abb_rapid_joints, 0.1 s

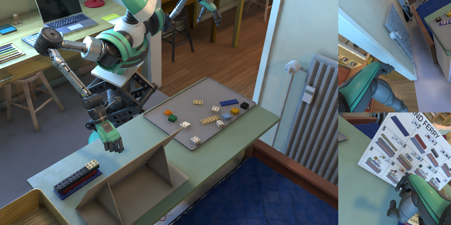R joints 63 139 -78 122 93 -24 21, 297 -594 77, 4 -1 -100, 88 -47 4, 14, tips 17 26 107, 17 67 107, 6 44 74, -10 40 65, -22 40 58. L joints 7 56 56 129 75 -110 10, 362 436 212, 0 0 -100, -100 0 0, 96, tips 15 12 123, 21 -106 124, 4 -106 125, -13 -107 122, -28 -104 102. Torso joints 170. Base. Camera 876 -1442 1115, -29 71 -64, 92 38 1
T_ROB_R: MoveAbsJ [63.0,139.0,-78.3,121.9,93.4,-23.7,21.3], vmax, fine, tool0;
T_ROB_R: g_MoveTo 14.2;
T_ROB_R: Set_thumb [17.1,26.3,106.7];
T_ROB_R: Set_index [17.5,67.5,107.2];
T_ROB_R: Set_middle [6.2,43.6,73.7];
T_ROB_R: Set_ring [-10.0,40.4,64.6];
T_ROB_R: Set_little [-21.8,39.7,58.0];
T_ROB_L: MoveAbsJ [6.5,55.7,55.9,129.2,74.8,-110.4,9.8], vmax, fine, tool0;
T_ROB_L: g_MoveTo 96.0;
T_ROB_L: Set_thumb [15.0,12.0,123.1];
T_ROB_L: Set_index [21.1,-105.7,124.2];
T_ROB_L: Set_middle [4.0,-106.2,125.3];
T_ROB_L: Set_ring [-12.5,-106.9,121.5];
T_ROB_L: Set_little [-28.1,-104.4,102.2];
Set_torso [170.3];
Set_base [0.0,0.0,0.0];

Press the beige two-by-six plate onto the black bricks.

T_ROB_R: MoveAbsJ [58.6,136.5,-72.1,128.5,75.2,-26.8,47.2], vmax, fine, tool0;
T_ROB_R: g_MoveTo 14.3;
T_ROB_R: Set_thumb [17.1,26.2,106.7];
T_ROB_R: Set_middle [6.2,43.2,73.5];
T_ROB_R: Set_ring [-9.9,40.7,66.0];
T_ROB_R: Set_little [-21.1,40.1,59.0];
T_ROB_L: MoveAbsJ [6.5,55.6,55.8,129.2,74.8,-110.4,9.8], vmax, fine, tool0;
Set_base [-0.1,0.2,0.0];
